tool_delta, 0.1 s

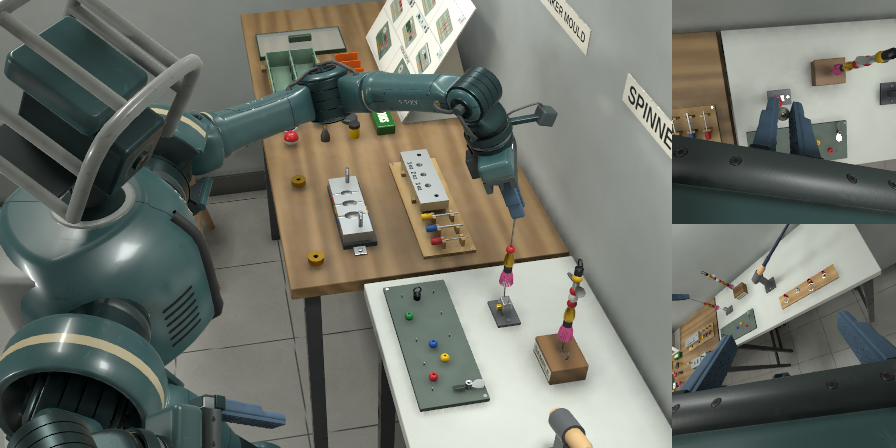R -74 661 432, 69 65 33, 6 40 -91, 110. L 257 815 1021, 38 92 -6, -14 0 -99, 13. Base. Camera 1044, -2 64 77, 100 3 0

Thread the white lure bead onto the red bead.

R500500500 L502499502500500500487 B500500500
